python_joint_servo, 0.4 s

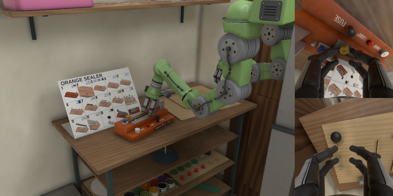R joints 25 -26 82 60 112 157 22, 421 -359 135, 0 0 -100, 43 90 0, 28, tips 18 -22 146, 18 22 146, -18 22 147, -18 -22 147. L joints -7 0 37 81 122 130 77, 557 183 85, 25 15 -96, -51 86 0, 27, tips 18 21 147, 18 -22 147, -18 -21 146, -18 21 147. Torso joints 714. Base. Camera -373 1157 716, 64 -67 -38, -73 -69 -1
right.servo_j([0.444, -0.452, 1.433, 1.043, 1.961, 2.737, 0.387])
right.gripper.move(0.028)
right.move_thumb(0.018, -0.022, 0.146)
right.move_index(0.018, 0.022, 0.146)
right.move_middle(-0.018, 0.022, 0.147)
right.move_ring(-0.018, -0.022, 0.147)
left.servo_j([-0.126, -0.005, 0.642, 1.408, 2.135, 2.267, 1.350])
left.gripper.move(0.027)
left.move_thumb(0.018, 0.021, 0.147)
left.move_index(0.018, -0.022, 0.147)
left.move_middle(-0.018, -0.021, 0.146)
left.move_ring(-0.018, 0.021, 0.147)
torso.move(0.714)
base.move(0.000, 0.000, 0.000)

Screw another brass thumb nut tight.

right.move_middle(-0.018, 0.023, 0.147)
left.servo_j([-0.126, -0.036, 0.697, 1.372, 2.150, 2.246, 1.365])
left.gripper.move(0.021)
left.move_thumb(0.018, 0.019, 0.146)
left.move_index(0.018, -0.018, 0.147)
left.move_middle(-0.018, -0.013, 0.147)
left.move_ring(-0.018, 0.013, 0.147)
